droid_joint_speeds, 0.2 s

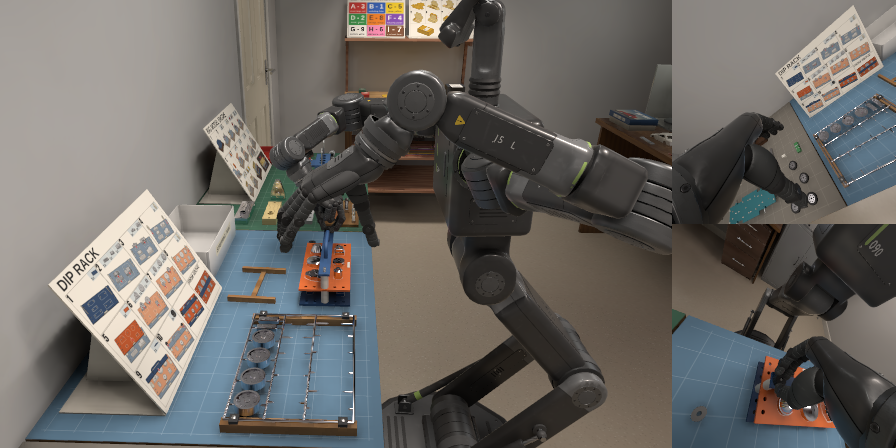R joints 87 38 -97 100 120 -89 -105, 340 -138 106, 0 0 -100, -96 28 0, 9, tips 12 35 124, 24 58 124, 6 60 125, -10 43 56, -22 41 51. L joints 64 113 -34 116 106 -75 12, 305 474 370, 0 0 -100, -100 0 0, 96, tips 15 12 123, 21 -106 124, 4 -106 125, -13 -107 122, -28 -104 102. Torso joints 300. Base. Camera 274 1120 687, 3 -91 -42, -100 -4 0

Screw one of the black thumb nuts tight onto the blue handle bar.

[0.00, 0.00, 0.00, 0.00, 0.00, 0.00, 0.00, 1.00, -0.028, -0.079, 0.040, 0.008, 0.027, 0.015, 0.004, 0.039, 0.024, 0.000, 0.000, 0.000, 0.000, 0.000, 0.000, 0.00, 0.00, 0.00, 0.00, 0.00, 0.00, 0.01, 0.00, 0.000, 0.000, 0.000, 0.000, 0.000, 0.000, 0.000, 0.000, 0.000, 0.000, 0.000, 0.000, 0.000, 0.000, 0.000, 0.000, 0.000, 0.000, 0.00]
